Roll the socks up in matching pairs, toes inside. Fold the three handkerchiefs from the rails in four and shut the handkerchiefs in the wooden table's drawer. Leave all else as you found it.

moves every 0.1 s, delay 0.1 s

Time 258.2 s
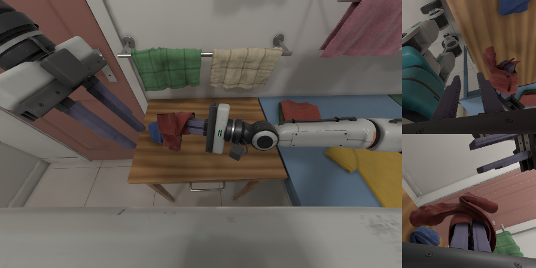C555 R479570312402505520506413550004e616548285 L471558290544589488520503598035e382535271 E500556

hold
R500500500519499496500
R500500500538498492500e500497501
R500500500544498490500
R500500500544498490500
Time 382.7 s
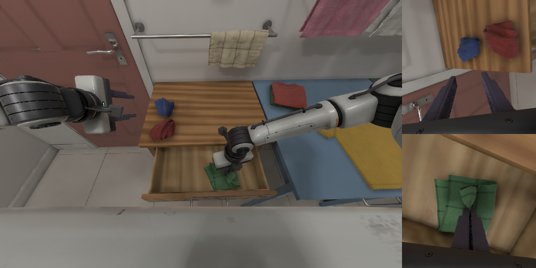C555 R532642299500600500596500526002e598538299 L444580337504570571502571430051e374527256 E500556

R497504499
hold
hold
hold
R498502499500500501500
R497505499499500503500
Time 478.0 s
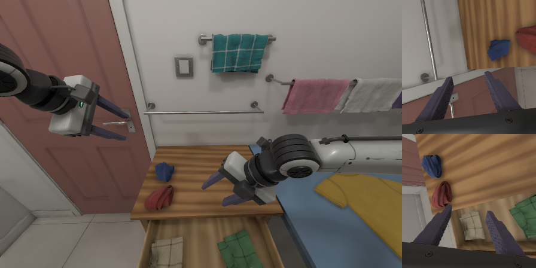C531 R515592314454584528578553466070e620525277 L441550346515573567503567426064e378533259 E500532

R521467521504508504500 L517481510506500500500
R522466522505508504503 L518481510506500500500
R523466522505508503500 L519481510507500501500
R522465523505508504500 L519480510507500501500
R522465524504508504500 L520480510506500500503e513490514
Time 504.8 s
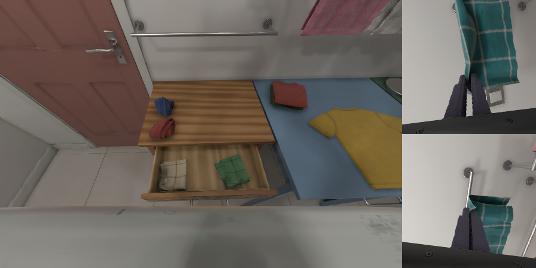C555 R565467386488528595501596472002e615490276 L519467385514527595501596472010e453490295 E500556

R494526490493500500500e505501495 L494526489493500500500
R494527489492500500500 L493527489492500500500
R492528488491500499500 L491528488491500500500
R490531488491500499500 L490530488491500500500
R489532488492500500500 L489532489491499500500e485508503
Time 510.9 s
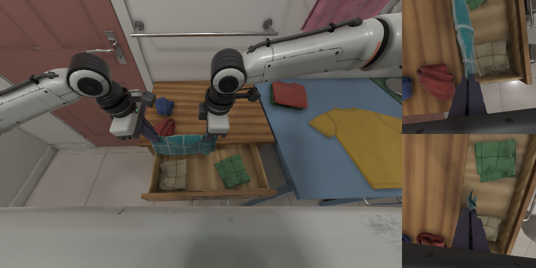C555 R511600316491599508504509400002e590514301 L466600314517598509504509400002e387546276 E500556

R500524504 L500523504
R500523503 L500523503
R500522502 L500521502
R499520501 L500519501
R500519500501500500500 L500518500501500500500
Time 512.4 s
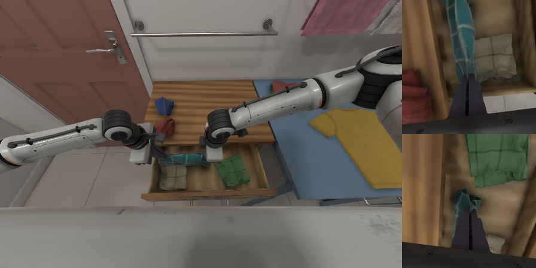C555 R512629310491599512504512401002e586531304 L466628309517598513503513401002e386557268 E500556

R501513485501500500500 L500512485
R500513485 L500512486501500500500
R500512485 L500511486
R501512486 L501511485
R501512486499500500500 L501511485499500500500
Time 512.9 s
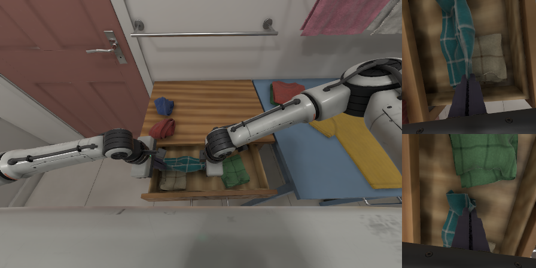C555 R512636302491599513504514401002e584536304 L466634301517598514504514401002e385560264 E500556

R500511486 L500510486
R500510486499500500500e496507500 L500510486499500500500
R501509487e497506500 L500509488499500500500
R500509489499500500500e498506500 L500508489
R500508490 L501506490499500500500
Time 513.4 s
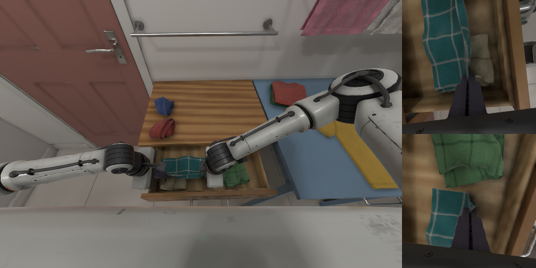C555 R512642295491599512504513401002e583540304 L466640293517598513504513401002e384562261 E500556

R500507491499500500500 L501506490
R501506492 L500505492499500500500e500499500
R501505494499500500500 L500504494499500500500
R500503496 L500502496
R500502498 L500502497499500500500
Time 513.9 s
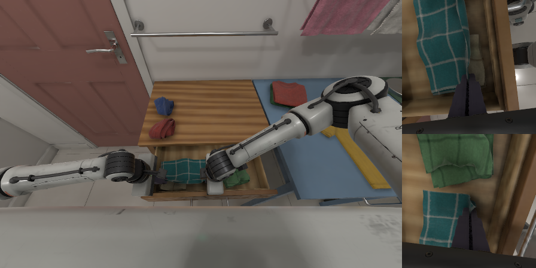C555 R513646290491599511504511401002e582544303 L466643289517598512504511401003e384563260 E500556

R500501499
hold
hold
R500500502500500500511 L500499503500500500511
R500500504500500500524 L500499505500500500524
R500500505 L500499504
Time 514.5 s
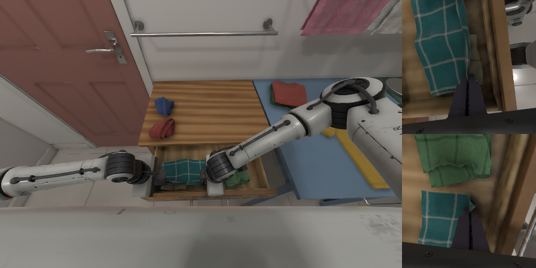C555 R513646290491599510504511401002e582544303 L467643288517598511504510401002e384563260 E500556

R500500504 L500500503
R500499502
L500499500
R500498500 L500497500
R500495500 L499495500
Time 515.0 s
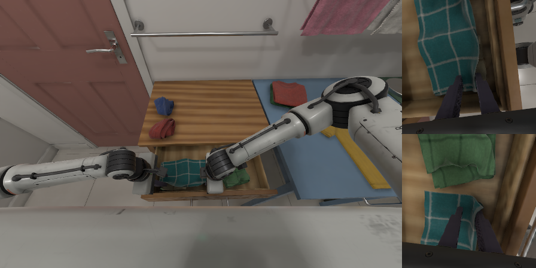C555 R513646291491599510504511401026e582544303 L467643290517598511504510401027e385563261 E500556

R501489499 L498490498
R501485497 L497485497
R502484497 L497481498
R502485499500499500504 L496480499
R501489501499493500500 L497482500
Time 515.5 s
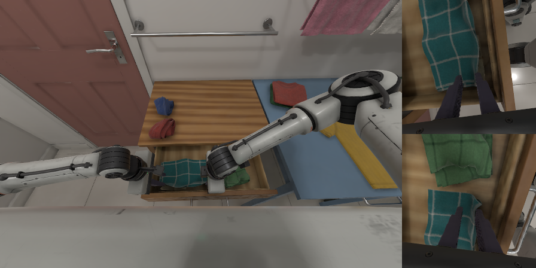C555 R513640291491599511504511401026e584540304 L465636289517598511504510401027e383560260 E500556

R501492502500486499508 L498484502500500500503
R501494504500482498500 L497485504
R501495506500482498512e497485502 L497485506
R500497507500483499500e498487501 L497484507
R500498507500483499503e497489501 L497484509
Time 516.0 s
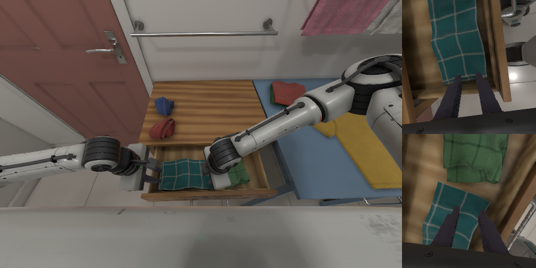C555 R514635292491599508528510405038e584533304 L464627290517598511504511401030e381555260 E500556

R501499506500482499500 L496484509
R500499505500482499500 L494483510500500500506
R500499505501482499500 L491481511501500500500
R500500504501481499505 L487481513502500500503
R500501504500481498500 L483481514
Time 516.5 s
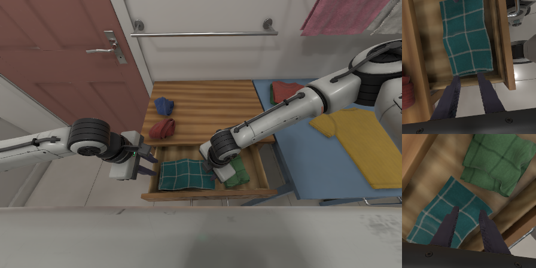C555 R514635295490599505558510419041e583528305 L461618295517598512504511401036e379550261 E500556

R500501504500481498500 L480481515501500500503
R500501504500481499500 L477480516
R500501504500481499505 L475479515502500500504
R500501503500482499500 L474479515
R500501503501482499500e494493501 L472479515501500500503
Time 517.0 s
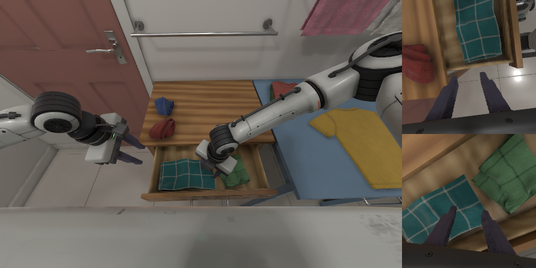C555 R514635297492600502581508443051e581526305 L450608303517598514504513401046e374542254 E500556

R500501503501481499500 L471478514501500500500
R500501503500481499504 L471479512502500501503
R500502502500484499500 L471479511502500501500
R500502502500486499500 L471479509502500500503
R500503501500488499500 L469478507503499500500
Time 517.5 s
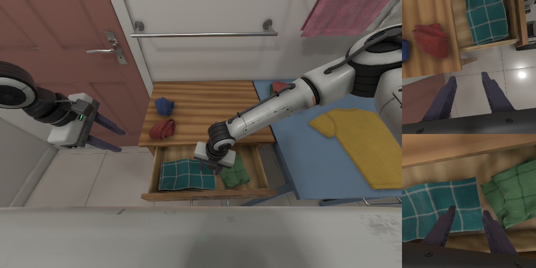C555 R514636299493600500597507477055e578524305 L433595310517597517503517401051e370535245 E500556

R500504501501490499500 L467478506504499500503
R500505501501492499500 L465478504504500500500
R500506501500492499503 L463477503503500501503
R500507501500491499500 L462477502503500501500
R500507501500492500500 L464479502503500500500
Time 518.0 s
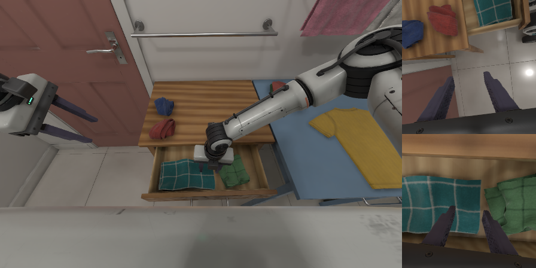C555 R514639300495600500600505496055e576525306 L415583313517596523504523403060e368528232 E500556

R500504500500495500500 L477487501502500500500
hold
hold
hold
hold
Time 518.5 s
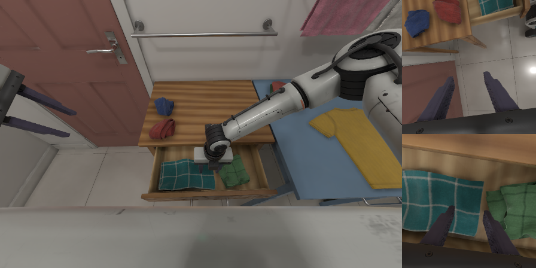C555 R514641300496600499600504504058e575527306 L405577313517595526504526404060e368525226 E500556

hold
R501504498 L500500500
R502509496500500500497e502510500
R501511496e505515499 Le500502500
R501511498e504516499
R500511500e504514499
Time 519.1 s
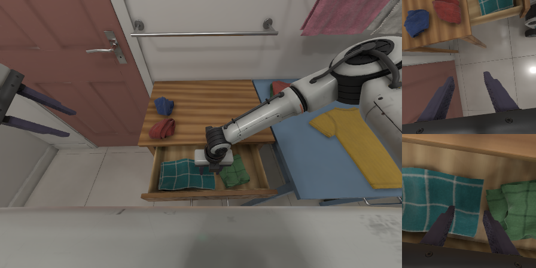C555 R514643299496600499600504504058e576530306 L405576313516595526504526403060e368525226 E500556

R500510500501501500500e502513499
R500506500e503509499
R500502500e503505499
Re500500500
hold
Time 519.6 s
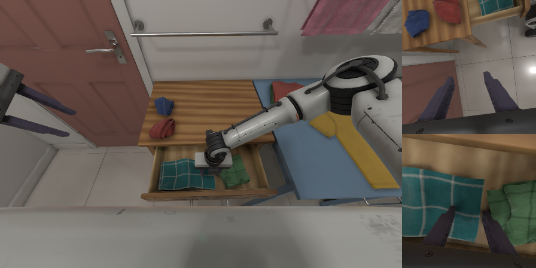C555 R514647299496600500600504503055e578536305 L405576313516595526504526403060e368525226 E500556

hold
hold
R500501500
R500504500
R500506500
R500505500
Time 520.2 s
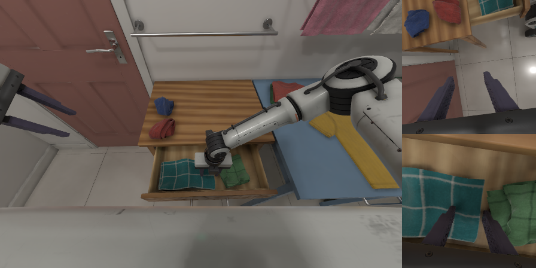C555 R514648299496600500600504503055e577536305 L405576313516595526504526403060e368525226 E500556

R500504500
hold
R501502500
hold
R500501500
hold
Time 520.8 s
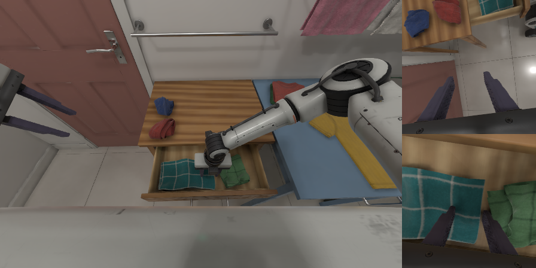C555 R514649299496600500600504503055e577537305 L405576313516595526504526403060e368525226 E500556

R501501500500500501495
hold
L500500500
hold
hold
hold
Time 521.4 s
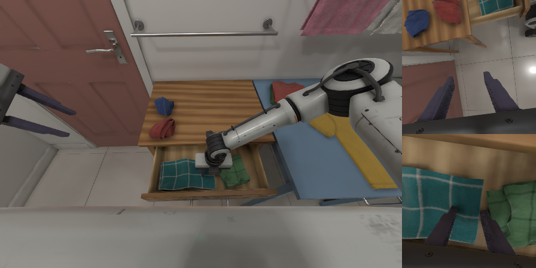C555 R515649299496600500600504503051e577537305 L405576313516595526504526403060e368525226 E500556

R498501500500500500493
R497501500
R496501500500500501494
R495501500
R496501500500500501493
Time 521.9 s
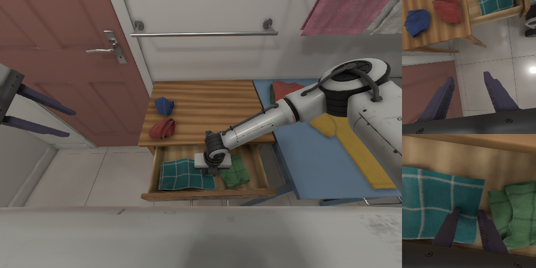C555 R514649299496600500600504503038e577537305 L405576313516595526504526403060e368525226 E500556

R494501500
R495501500500500501493
R495501500
R496501500500500500493
R495501500
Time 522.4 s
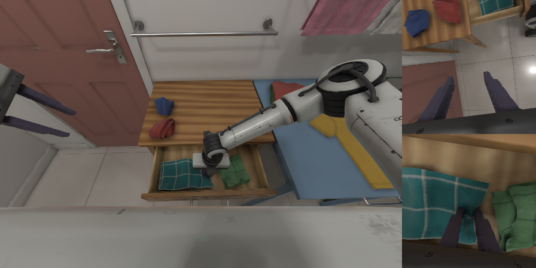C555 R512649299496600500600504503025e575537306 L405576313516595526504526403060e368525226 E500556

R497501500500500500493
R497501500
R497502500500500500496
R497502500
R497502499500500500497
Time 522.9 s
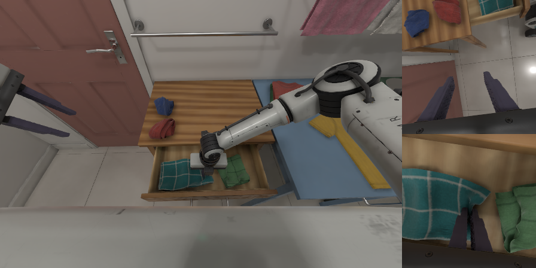C555 R510649299496600500600504503007e574538306 L405576313516595526504526403060e368525226 E500556

R496502499
R496501499
R497501499
R498502500500500500497
R499502500
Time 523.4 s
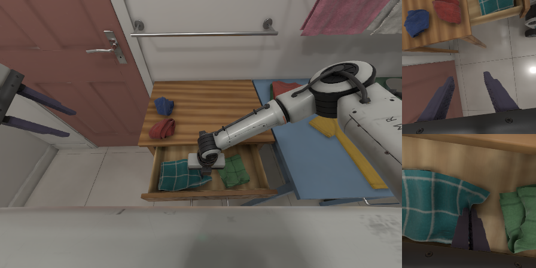C555 R508649298496600500600504503003e572538306 L405576313516595526504526403060e368525226 E500556

hold
R500502500500500500504
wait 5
R500498500
R500495500
R499491500499500500500
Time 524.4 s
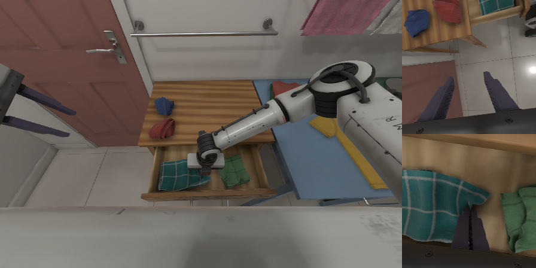C555 R508648298495600500600505503003e572538306 L405576313516595526504526403060e368525226 E500556

R498488500
R498488500
R498489500
R497489500
R495489500
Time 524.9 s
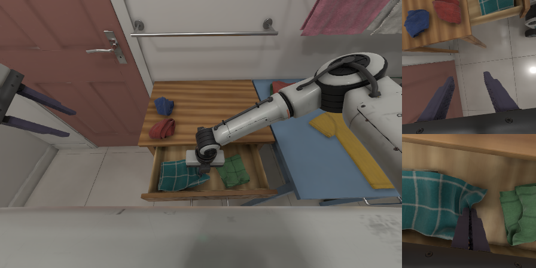C555 R507643298495600499600505503003e573535306 L405576313516595526504526403060e368525226 E500556

R494489500
R494490499
R493491499
R491491500
R492492501
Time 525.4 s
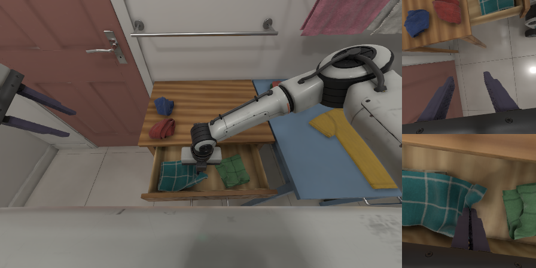C555 R503637298495600499600505503003e571532306 L405576313516595526504526403060e368525226 E500556

R494495500
R497497500
R499499500
hold
hold
R498499500
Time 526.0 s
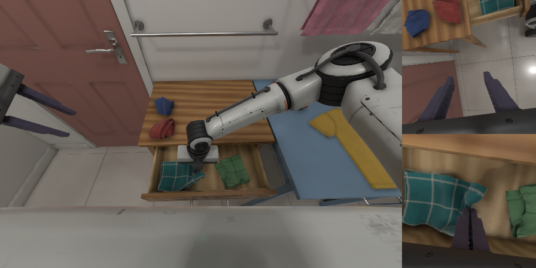C555 R501635298495600499600505503003e569531306 L405576313516595526504526403060e368525226 E500556

R495497500
R492495500
R490493499
R488493499
R486494500
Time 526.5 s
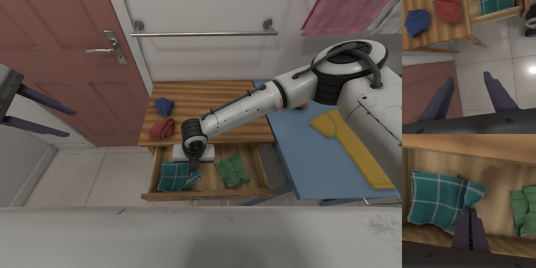C555 R498633298496600499600504503003e567530306 L405576313516595526504526403060e368525226 E500556

R486495500e486496500
R486497499501499500500
R486499500
R486500500500500500500
R485502500
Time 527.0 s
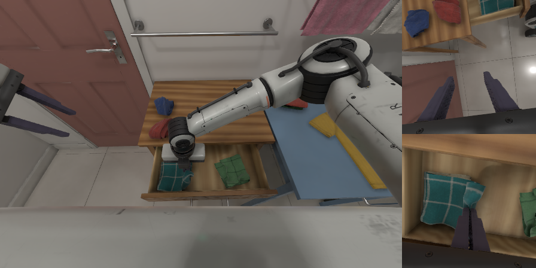C555 R490630298496600500600504504003e560529306 L405576313516595526504526403060e368525226 E500556

R485503499
R485504499
R485505499
R486506500
R487507500500500501500
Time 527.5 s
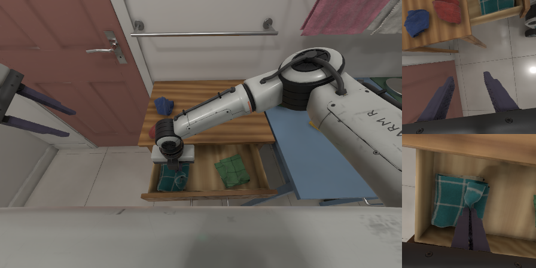C555 R481632297496600500600504504003e552532305 L405576313516595526504526403060e368525226 E500556

R488508500500500503500
R489509500501500504500
R490510500500500503500
R491510500500500502500
R493507500500500502500
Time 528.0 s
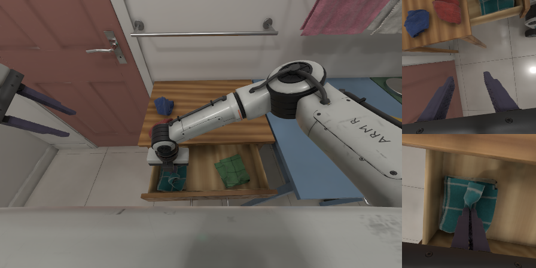C555 R475637297492600499600508504003e549537304 L405576313516595526504526403060e368525226 E500556

R495505499
R498503500500500501500
hold
hold
hold
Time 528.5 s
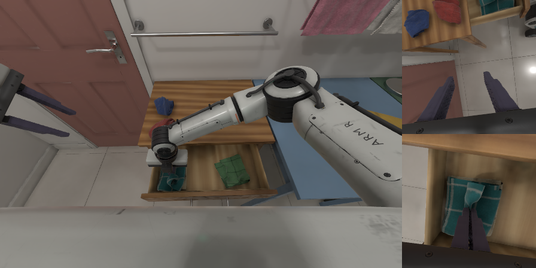C555 R474639297490599500599510504003e548539303 L405576313516595526504526403060e368525226 E500556

R499502500
R498504500
R498506500
R498506500
R497506500
R497506500e494502498
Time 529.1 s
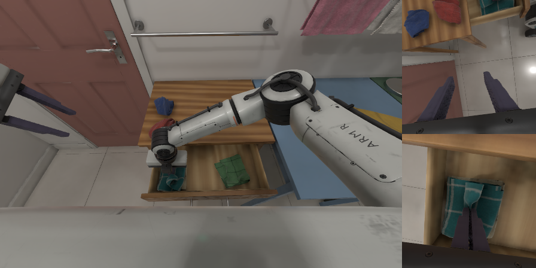C555 R473641297490599500599510504003e547541303 L405576313516595526504526403060e368525226 E500556

R498506500e497500499
R499505500
R499503500500501500500
hold
hold
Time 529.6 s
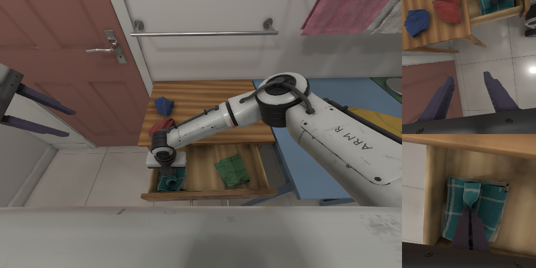C555 R472644297490599500599510504003e545542302 L405576313516595526504526403060e368525226 E500556

hold
R500500500500500500510
R500500500500500500509
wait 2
R499500500500500500507
R497500500
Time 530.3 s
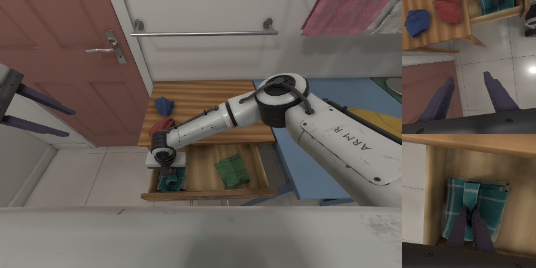C555 R472644297490599500599510503012e545542302 L405576313516595526504526403060e368525226 E500556

R496500500500500500516
R495499500
R495499500500500500509
R495500499
R496500500
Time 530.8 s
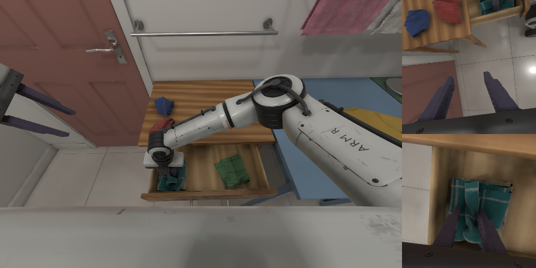C555 R470644297490599500599510503036e543542302 L405576313516595526504526403060e368525226 E500556

R496499500
R496499500e501504499
Re501505499
hold
hold
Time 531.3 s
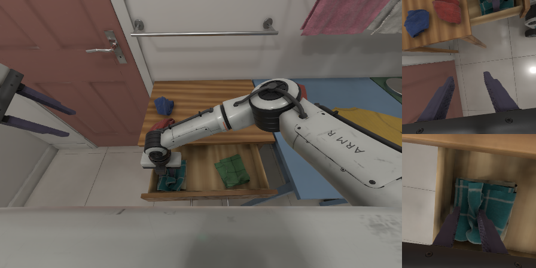C555 R468644297490599500599510503036e542544301 L405576313516595526504526403060e368525226 E500556

hold
R500500499500500502500
R499499499500500505500
R498498499500500507500
R498497499500500509500
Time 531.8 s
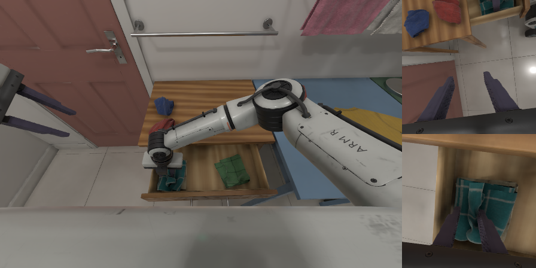C555 R467644297485599500599515503036e544544302 L405576313516595526504526403060e368525226 E500556

R497497498499499510500
R497498497499499510500
R498498497500500509500
R498498496500500509500
R498498496499500510500
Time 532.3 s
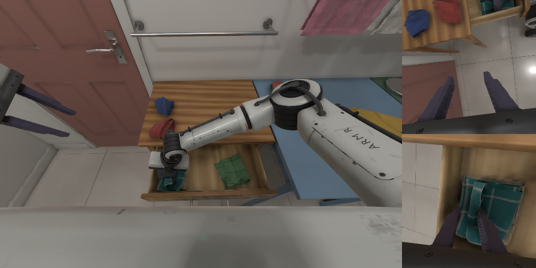C555 R466642295468595499595532504036e554546304 L405576313516595526504526403060e368525226 E500556

R498498496499500510497
R497498496500500509500
R497498495500500509500
R497498494500500509500
R497498494499500509496
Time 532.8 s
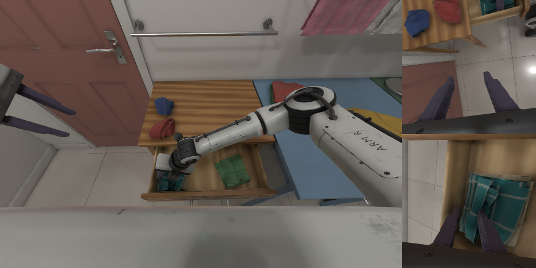C555 R465641293451587498587549504036e564550304 L405576313516595526504526403060e368525226 E500556

R497499495500500508500
R498499496500500505500
R499500498500500503500
hold
hold
